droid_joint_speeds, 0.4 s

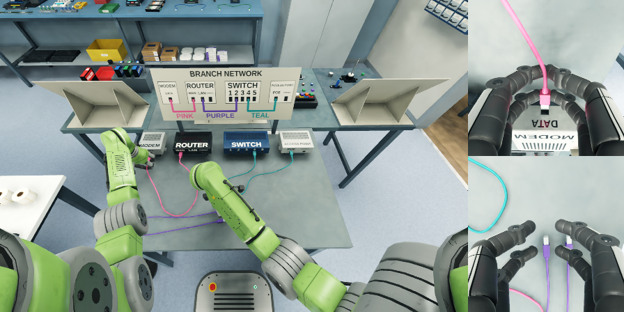R joints -43 -11 52 64 113 144 -26, 391 28 60, 3 -21 -98, -99 -16 0, 22, tips 18 -19 147, 18 19 147, -18 19 146, -18 -19 146. L joints 24 9 48 37 158 95 37, 597 400 45, 26 0 -96, -1 100 0, 0, tips 18 4 145, 18 -5 145, -18 -13 146, -18 11 146. Torso joints 799. Base. Head 0 54. Camera 106 2 786, 59 0 -81, 0 -100 0

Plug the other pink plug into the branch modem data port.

[0.00, 0.00, 0.00, 0.00, 0.00, 0.00, 0.00, 0.82, 0.000, 0.000, 0.000, 0.000, 0.000, 0.000, 0.000, 0.000, 0.000, 0.000, 0.000, 0.000, -0.02, 0.12, -0.09, -0.05, 0.03, -0.06, 0.04, 1.00, 0.000, 0.000, 0.000, 0.000, 0.000, 0.000, 0.000, 0.000, 0.000, 0.000, 0.000, 0.000, 0.000, 0.000, 0.000, 0.000, 0.00, 0.00]
